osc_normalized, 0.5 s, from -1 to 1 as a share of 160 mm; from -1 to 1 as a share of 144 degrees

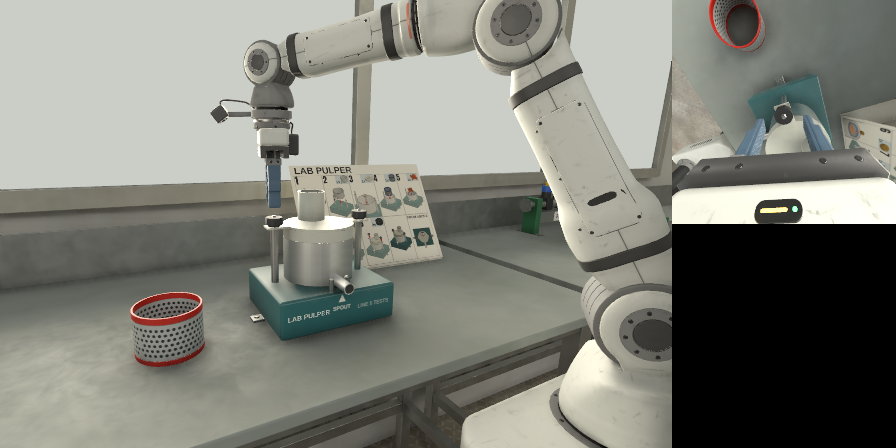R 496 343 229, 0 0 -100, 97 -26 0, 54. Camera -162 568 332, 86 -46 -21, -47 -88 2

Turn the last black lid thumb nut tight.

[-0.235, -0.180, 0.463, 0.000, 0.000, 0.000, -0.28]
